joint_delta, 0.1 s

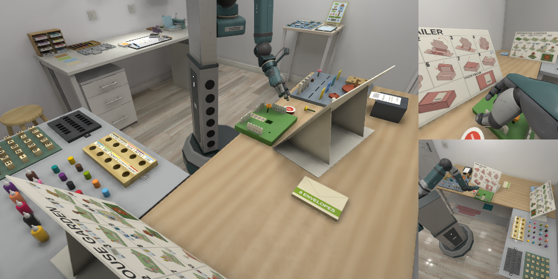R joints 91 56 113 -41 55, 91 -590 904, 49 -43 -76, -66 -75 0, 21, tips 15 22 124, 15 72 125, 6 44 74. Torso joints 749. Base. Camera -529 -1293 1357, 27 74 -62, 94 -35 -2

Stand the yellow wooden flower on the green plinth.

R499500500500500501t500500500i500499500m500500500 B515500500
